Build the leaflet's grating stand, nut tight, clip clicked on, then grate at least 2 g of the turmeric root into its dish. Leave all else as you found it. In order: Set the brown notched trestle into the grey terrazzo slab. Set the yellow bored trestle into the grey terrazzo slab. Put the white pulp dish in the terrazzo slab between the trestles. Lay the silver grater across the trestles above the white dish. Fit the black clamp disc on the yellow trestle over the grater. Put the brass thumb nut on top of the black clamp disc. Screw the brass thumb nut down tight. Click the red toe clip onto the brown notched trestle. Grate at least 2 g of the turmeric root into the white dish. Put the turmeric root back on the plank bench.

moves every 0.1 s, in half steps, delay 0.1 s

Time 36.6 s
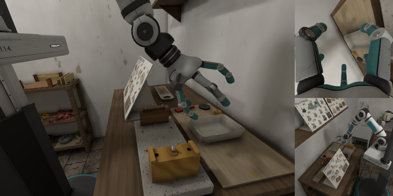C524 R545545347562578496484518597134t500424647i571477647m544560647r456560647l429477647e451411354

R549526543506500547500
R542534543506500547500
R535540533505500545500
R524544523504502539500l499500500
R519544517502504536500
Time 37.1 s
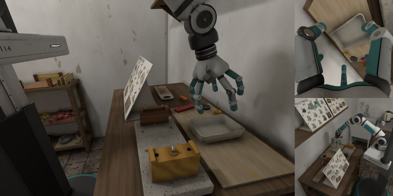C524 R557555358524597500480505598137t500423646i573477646m545562646r455562646l428477646e464432358

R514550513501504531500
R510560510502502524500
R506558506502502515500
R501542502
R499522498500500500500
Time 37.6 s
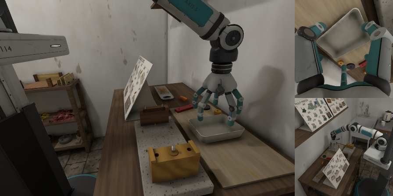C524 R560570361500600500482500598137t500423646i573477646m545562646r455562646l427477646e470457359

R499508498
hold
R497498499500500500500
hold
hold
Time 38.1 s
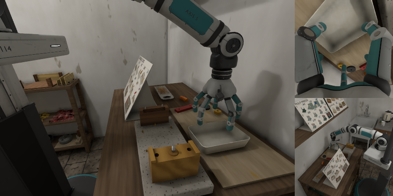C524 R560572361500600500482500598137t500423646i573477646m545562646r455562646l427477646e470459359

R498498497
hold
R495494491
R492484482
R488482466
